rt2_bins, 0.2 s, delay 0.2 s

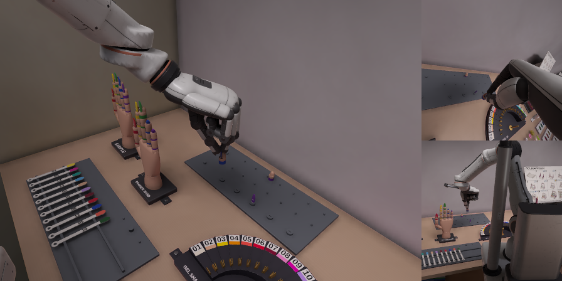R 608 259 196, 15 -7 -99, 91 -37 17, 0, tips 21 57 176, 24 75 178, 9 64 89, -14 61 80, -31 59 72. Base. Camera 372 -213 548, 34 77 -54, 92 -40 2

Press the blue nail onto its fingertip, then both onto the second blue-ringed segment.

0 104 149 151 129 128 155 255 129 128 128 128 128 128 128 128 128 128 128 128 128 128 128 128 128 128
